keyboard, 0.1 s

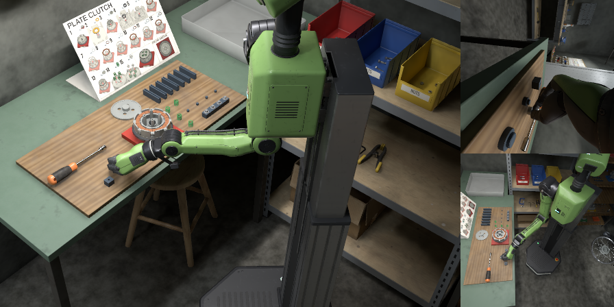R -318 1427 1441, -68 52 52, -61 0 -79, 0, tips 15 39 124, 17 54 126, 6 44 68, -10 41 60. Base. Camera 2317, 3 69 73, 100 -4 0

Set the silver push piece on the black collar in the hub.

> a1 r1 w1 k2 e1 l1
